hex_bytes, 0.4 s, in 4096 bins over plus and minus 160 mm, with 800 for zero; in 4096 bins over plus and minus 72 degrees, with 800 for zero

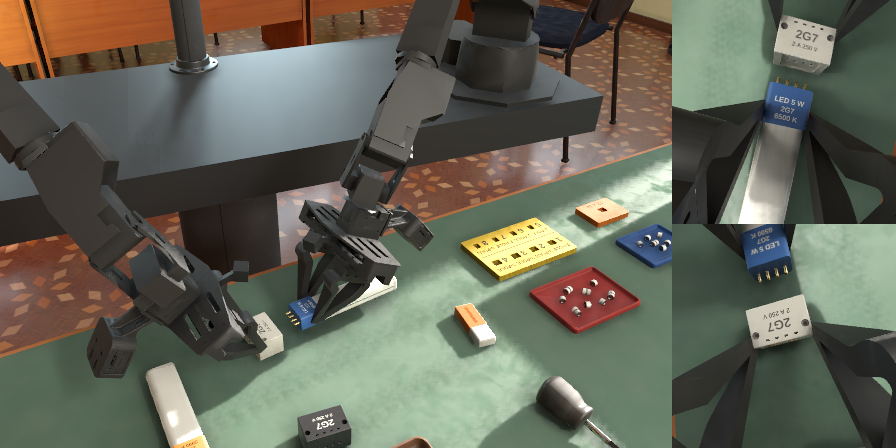R -102 491 504, 47 84 28, 52 0 -86, 44. L -29 486 544, -40 88 -27, -51 3 86, 31. Camera 514, 0 56 83, 100 1 0

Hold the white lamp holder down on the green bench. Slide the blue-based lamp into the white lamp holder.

8008008008008008006818118098247FC80280599C
